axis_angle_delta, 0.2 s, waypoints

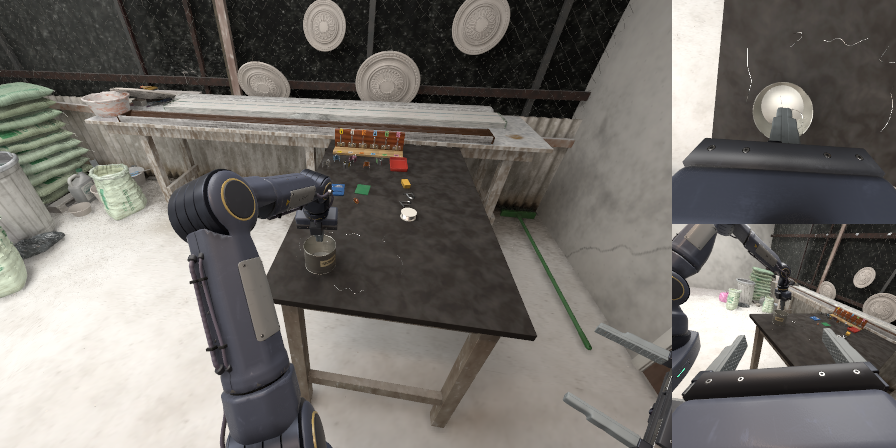R 439 -50 1058, 2 100 -7, 94 1 34, 110. L 465 570 912, 22 20 -96, 67 -74 0, 0. Camera 33 62 1473, 56 56 -61, 71 -70 0

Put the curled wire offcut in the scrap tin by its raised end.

right position: 0.0 0.0 0.0; rotation: 0.58 -0.81 0.06 0.1
left position: 0.0 0.1 -3.9; rotation: -0.70 0.72 0.00 0.6
